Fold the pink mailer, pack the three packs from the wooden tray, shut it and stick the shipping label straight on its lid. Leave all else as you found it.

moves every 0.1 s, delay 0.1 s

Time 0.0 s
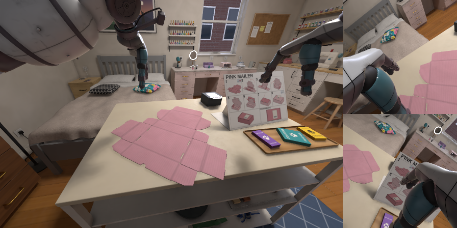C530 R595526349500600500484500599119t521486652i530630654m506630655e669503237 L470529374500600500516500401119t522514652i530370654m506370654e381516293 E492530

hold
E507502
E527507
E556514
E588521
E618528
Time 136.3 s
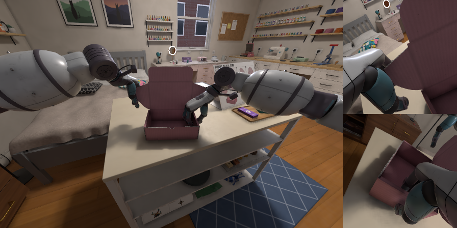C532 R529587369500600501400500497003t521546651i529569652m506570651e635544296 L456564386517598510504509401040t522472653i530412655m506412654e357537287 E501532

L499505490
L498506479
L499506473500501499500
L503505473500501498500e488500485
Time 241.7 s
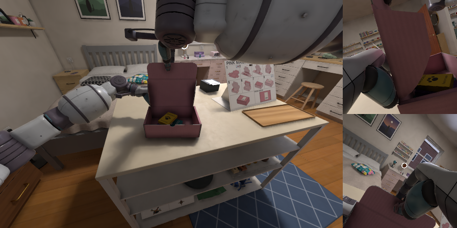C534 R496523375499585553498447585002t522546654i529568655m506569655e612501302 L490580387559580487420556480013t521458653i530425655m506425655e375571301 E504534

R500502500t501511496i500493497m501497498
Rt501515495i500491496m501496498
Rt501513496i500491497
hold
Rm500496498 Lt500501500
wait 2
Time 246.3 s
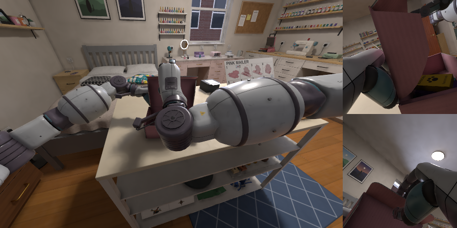C534 R497535362498533594499406533028t522536653i530585654m506586654e612522308 L490580387559580487420556480011t521458653i529427654m506426654e374571301 E504534

R500479491481500500500t500488500i500508501m500510500e506479493
R500481498481500500500m500506500e504480493 Le500499500
R500485506481500500500e503483495 Lt500501500i500499500
R501487511482500500500e502487495 Le500501500
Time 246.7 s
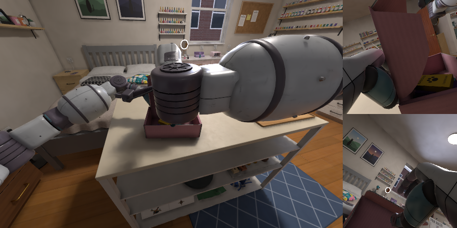C534 R497526359499560580499420560054t521521653i529596654m506596654e614514305 L490580387559580487420556480012t521458653i529426654m506426654e374571301 E504534

R501491508488500500500 Li501499500
hold
R500500500
hold
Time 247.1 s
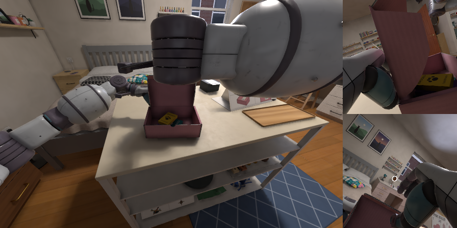C534 R497524361499571571499429571055t522521653i529596654m506596654e614510303 L490580387559580487420556480013t521459653i530425654m506426654e374571301 E504534

R500499502498500500500
R501494506491500500500 Li499500500
R501490512485500500500
R501489518482500500500e497489499 Li499500501
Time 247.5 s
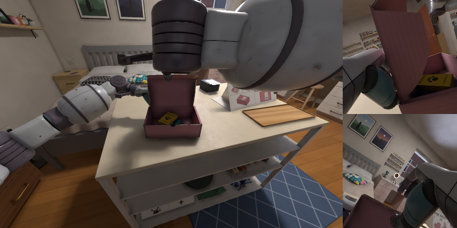C534 R497523362500576565499435576055t522520653i529596654m506596654e614510303 L490580387559580487420556480013t521459653i530425654m506426654e374571301 E504534

R500490524482499500500e494489500
R499492533482499501500e489493504
R499496536483500501500 Li501500499
R500497524
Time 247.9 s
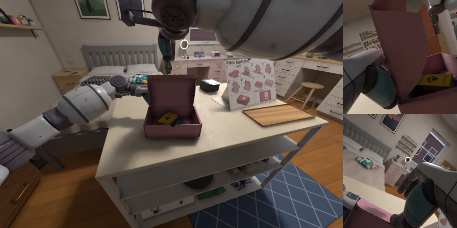C534 R497520373499591542498458591055t522520653i529596654m506596654e611506304 L490579386559580487420556480013t521459653i529425655m506426654e374571301 E504534

R500499508498500500500
R501499499
hold
hold
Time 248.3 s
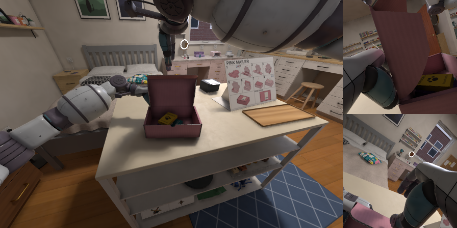C534 R497519377499593537498463593055t522520653i529596654m506596654e608505306 L490579387559580487420556480013t521459653i530425654m506426654e374571301 E504534

Li500500501
R499501501
hold
hold
hold
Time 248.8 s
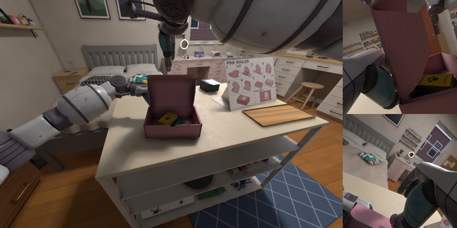C534 R497520377499593538498462593055t522520653i529596654m506596654e608506305 L490579386559580487420556480013t521459653i530425655m506426654e374571301 E504534

R501508504498499500500 Li500500499
R501516505497498500500
R501519500497498500500
R500516491498499500500e504505499
R500515482498500500500e505503498
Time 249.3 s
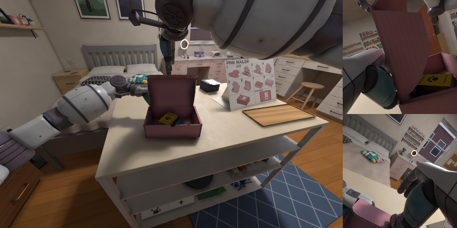C534 R497525378499594535496465594055t522521653i529596654m506596654e609509306 L490580386559580487420556480013t521459653i530425654m506426654e374571301 E504534

R500515478498500500500e506504498
R501516477498500500500t500499501e506503497
R501518477498500500500t500498501
R501520480497501499500
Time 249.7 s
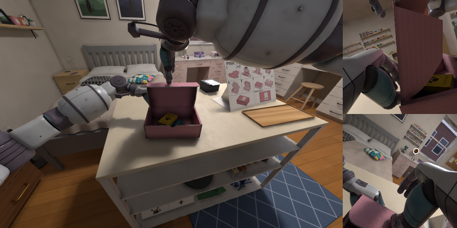C534 R497531371498594533496467594055t521521653i529596654m506596654e612511305 L490580387559580487420556480013t521459653i530425654m506426654e374571301 E504534

R500520482
R500522483497500500500t499497500
R500524484
R501525487498500500500e503509500
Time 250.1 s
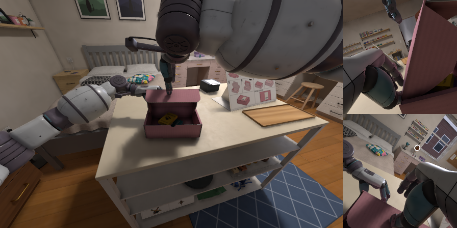C534 R498539361499596529497471596056t521520653i529596654m506596654e614514305 L490580387559580487420556480013t521459653i530425654m506426654e374571301 E504534

R500526488e503508500
R500526491499500499500e502510501
R500528495t500501500e502514502
R501529502e501515502
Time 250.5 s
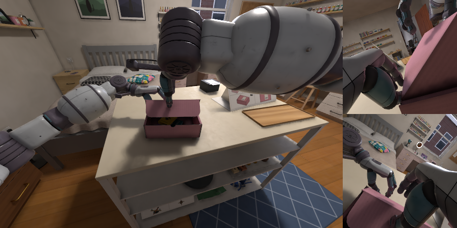C534 R498550355499596527497473596058t521517653i529596654m506596654e615518305 L490580387559580487420556480013t521459653i530425654m506426654e374571301 E504534

R501526509t501504500e501515502 Li500500501
R500517509t501506500e502509501
R500507506t502510500 Lt501500500
Rt502513500 Li500501500
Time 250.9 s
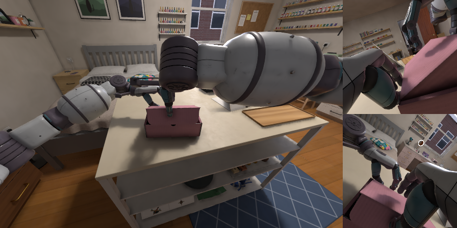C534 R498558356499597526496474596065t520511653i529596654m506596654e615523306 L489579387559580487420556479013t521459653i530425655m506426654e374571301 E504534

Rt503514500
Rt503515500
Rt503517500
Rt504518500 Li501500500
Rt504519499 Lt502500501
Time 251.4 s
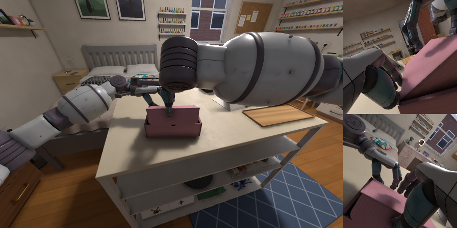C534 R498559356499597526496474597063t520513653i529596654m506596654e615523306 L489579387559580487420556479013t521459653i529426655m506426654e374571302 E504534

Rt504520499
Rt504520499
Rt504517499 Li501501499
Rt504517499
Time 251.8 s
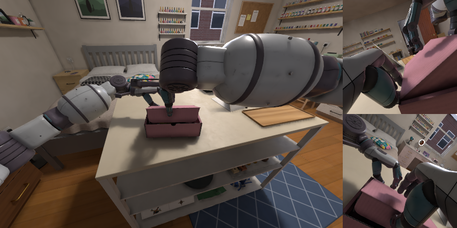C534 R498559356499597526496474597058t521518653i529596654m506596654e615523306 L489579387559580487420556479013t521459654i529425655m506426654e374571301 E504534

hold
R500503505
R501507506t504517498 Lt502499499
R501513505502499501500 Li501501500
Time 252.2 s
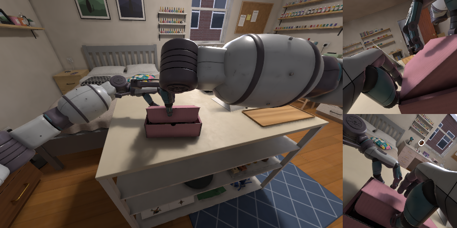C534 R498559356499597526496474596057t521519654i529596654m506596654e615523306 L489580387559580487420556479013t521459654i530425654m506426654e374571301 E504534

R501516504504499501500
R502516502506500500500t505518498 Li502501500
R500512498508501500500 Lt502500500i502501500
R499509495509501501500
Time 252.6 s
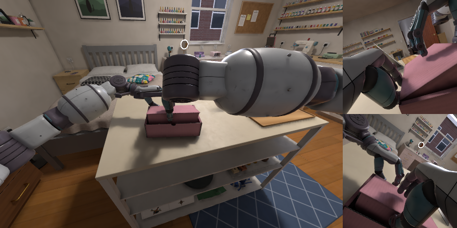C534 R498565355499595530495470595058t522518654i529596654m506596654e617526305 L489580388559580488420556479012t521458653i530426654m506426654e374571301 E504534

R498506492506500501500t503519498
R498503491501500500500e498498501
R498501495
R498500499499500500500t502508498
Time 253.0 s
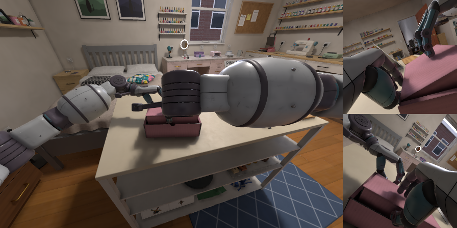C534 R498566350498594534495466594047t523529653i529596654m506596654e617528305 L489579387559580487420556479012t522458653i531426654m506426654e374571301 E504534

R499501502t502504499 Li500500501
Rt501502499 Lt500500501
Rt501500500 Li499500501
Rt501499500
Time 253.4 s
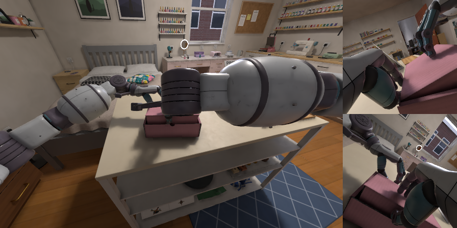C534 R498566350498594533495467594047t523529652i529596654m506596654e617528305 L489579387559580487420556479012t522459653i531427655m506426654e374571301 E504534

Rt501498500 Li499499500
Rt501498500
R500500502t500499501 Lt501500499
Rt500498501m500501500 L501501500
R498502498499501500500t500494501i500504500m500504500 L499500507
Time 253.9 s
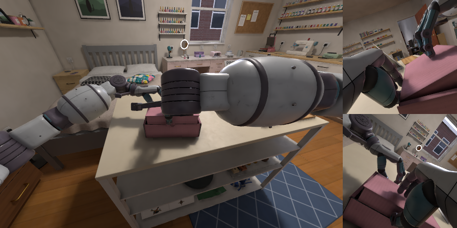C534 R498566350498594533495467594053t523523653i529596654m506596654e617528305 L489579387559580487420556480012t521458654i529426655m506426654e374571301 E504534

R497505493497502499500t500490500i500507500m500508500 L496497514500499500500i501499500
R497507492495502499500t499488500i500508500m500508500 L489493515501497502500t499500500
R498507493495501500500t499492500 L482490511503494504500
R500508494494500500500m500503500 L472485504505491506500e475481485
